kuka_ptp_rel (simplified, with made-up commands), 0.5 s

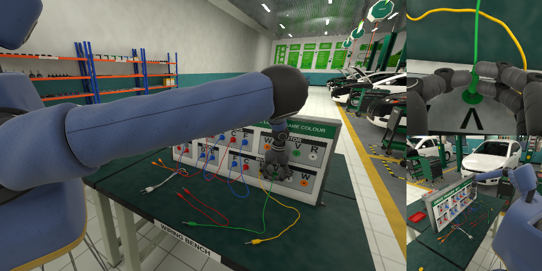R joints 105 24 -124 71 -61 19 23, 988 -216 108, 11 5 -99, -45 89 0, 4, tips 0 -15 159, 15 10 160, -15 14 162. Torso joints 717. Base. Camera 222 -688 642, 53 78 -34, 83 -56 1

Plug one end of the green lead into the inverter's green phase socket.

PTP_REL {A1 -1.06, A2 -2.48, A3 -0.21, A4 -4.69, A5 -0.25, A6 1.79, A7 -1.55}
GRIP(0.0)
SET_base({forward -0.3, left -0.1, turn_left -0.03})
